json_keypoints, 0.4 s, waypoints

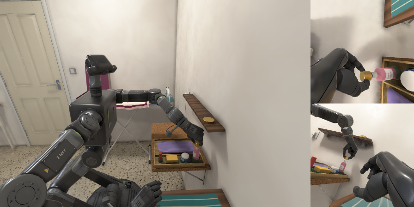R 346 -347 79, 59 64 -49, 49 19 85, 21, tips 15 22 124, 15 72 125, 6 43 74, -10 40 66, -21 39 60. L 592 -120 135, 35 36 -87, -70 71 1, 9, tips 15 -30 124, 16 -63 125, 7 -45 62, -10 -43 56, -22 -42 51. Base. Camera 339 -771 643, 2 93 -36, 100 -3 -2
{"right": {"points": [275.0, -423.7, 137.5, 335.9, -350.8, 61.5, 356.1, -343.0, 96.1], "thumb": [15.2, 22.0, 124.1], "index": [15.2, 72.4, 125.4], "middle": [6.1, 43.2, 74.0], "ring": [-10.0, 40.5, 66.2], "little": [-21.0, 39.2, 59.8]}, "left": {"points": [549.8, -162.7, 238.5, 581.3, -109.3, 134.7, 602.0, -130.3, 134.4], "thumb": [15.1, -29.5, 123.6], "index": [15.5, -63.2, 124.7], "middle": [6.7, -44.8, 62.4], "ring": [-10.0, -43.3, 55.8], "little": [-21.8, -41.6, 51.0]}, "base": [0.0, 0.0, 0.000]}

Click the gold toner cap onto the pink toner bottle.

{"right": {"points": [275.0, -423.8, 137.3, 335.9, -350.9, 61.3, 356.1, -343.0, 95.9], "thumb": [15.3, 21.3, 124.2], "index": [14.9, 72.2, 125.3], "middle": [6.1, 43.4, 74.2], "ring": [-10.0, 40.5, 65.5], "little": [-20.7, 39.3, 59.9]}, "left": {"points": [552.0, -163.9, 227.8, 585.5, -113.7, 123.6, 599.6, -127.9, 123.2], "thumb": [16.9, -46.8, 118.2], "index": [17.5, -46.6, 119.2], "middle": [6.7, -44.8, 62.3], "ring": [-10.4, -42.8, 55.9], "little": [-21.2, -41.1, 51.6]}, "base": [0.1, 0.1, 0.000]}
